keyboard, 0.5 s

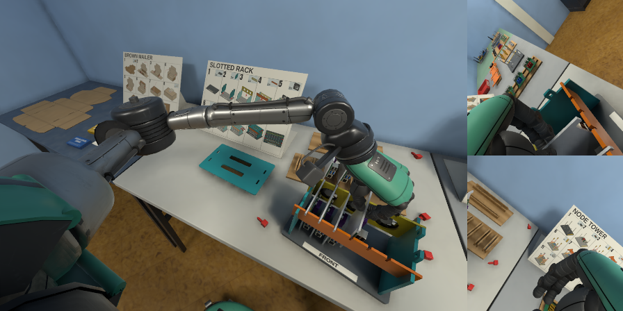R 464 161 33, 0 100 0, 45 0 89, 12, tips 15 34 125, 24 60 126, 6 61 125, -10 40 66, -21 39 60. L 238 333 182, 17 98 11, -74 5 67, 0, tips 14 -41 124, 23 -54 125, 6 -54 126, -10 -43 56, -22 -42 51. Base. Head 28 37. Camera 1290, -4 69 72, 100 6 0

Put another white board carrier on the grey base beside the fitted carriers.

L> f20
